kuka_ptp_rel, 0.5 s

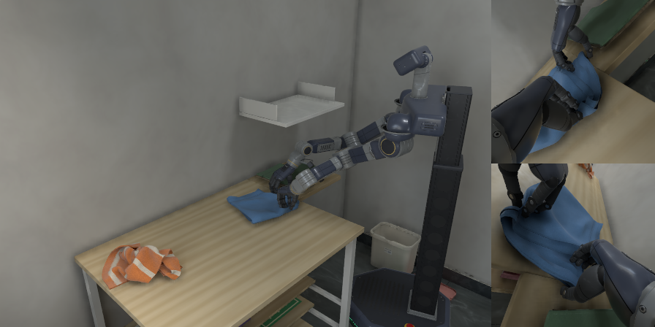R joints -6 58 -59 55 44 -54 -3, 581 138 817, 9 -1 -100, 60 80 4, 52, tips 15 13 125, 21 80 125, 4 80 125, -12 80 122, -28 83 109. L joints -27 60 94 95 -16 -100 -101, 498 267 824, 10 -7 -99, -81 57 -13, 0, tips 18 -34 124, 22 -51 126, 2 -48 126, -13 -47 122, -27 -49 110. Torso joints 538. Base. Camera -41 1814 1735, 40 -83 -39, -90 -42 -3

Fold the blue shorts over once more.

R: PTP_REL {A1 -1.34, A2 0.80, A3 0.47, A4 -2.29, A5 0.62, A6 0.74, A7 -0.67}
R: GRIP(35.7)
R: SET_thumb({thumb_x 0.1, thumb_y 4.7, thumb_z -0.1})
R: SET_index({index_x -0.5, index_y -7.9, index_z 0.6})
R: SET_middle({middle_x 0.0, middle_y -6.5, middle_z -0.1})
R: SET_ring({ring_x 0.0, ring_y -7.7, ring_z 0.1})
R: SET_little({little_x -0.1, little_y -9.6, little_z 0.0})
